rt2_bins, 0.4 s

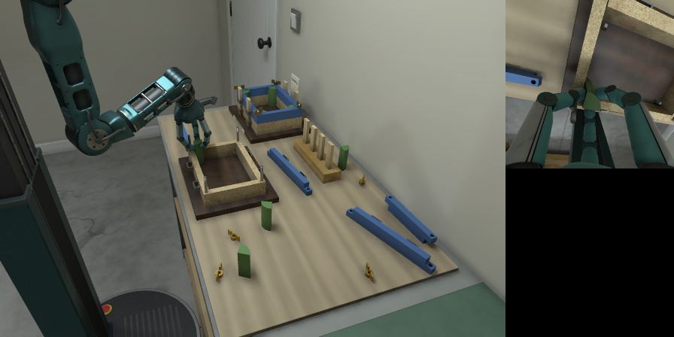R 359 163 104, 12 -7 -99, -23 -97 4, 17, tips 0 -15 151, 15 9 152, -15 9 152. Base. Camera 216 -878 709, 25 79 -56, 95 -31 -2

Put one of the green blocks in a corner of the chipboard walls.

0 128 128 126 128 128 128 221 128 107 140 157 144 151 99 142 150 128 128 128
